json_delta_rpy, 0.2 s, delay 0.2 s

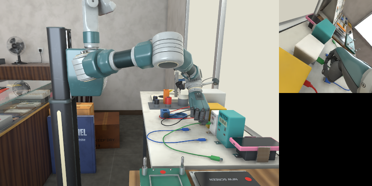R 533 -185 40, 0 3 -100, 2 -100 -3, 0, tips 18 40 106, 19 54 108, 6 44 63, -10 43 56, -22 42 51. Base. Camera 233 -970 358, 5 97 -22, 100 -5 1

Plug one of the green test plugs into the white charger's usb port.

{"arm": {"position": {"x": 3.3, "y": -0.3, "z": -0.7}}}
